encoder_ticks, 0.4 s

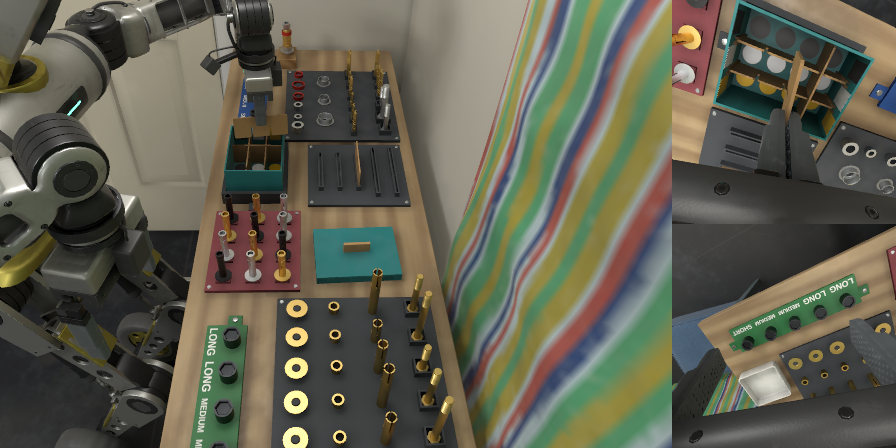R joints 127 68 -93 111 -64 113 -131, 342 -306 270, 0 0 -100, 0 100 0, 110. L joints 88 62 -72 125 -81 104 -96, 345 234 148, 0 0 -100, -34 94 0, 1. Torso joints 335. Base. Camera 619 -617 777, -9 68 -72, 99 17 4
3489,2821,992,3316,1315,3336,553,110,3053,2755,1234,3473,1130,3233,958,1,335,0,0,2048

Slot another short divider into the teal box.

3489,2821,992,3317,1315,3336,553,110,3018,2772,1228,3520,1110,3207,891,0,335,0,0,2048
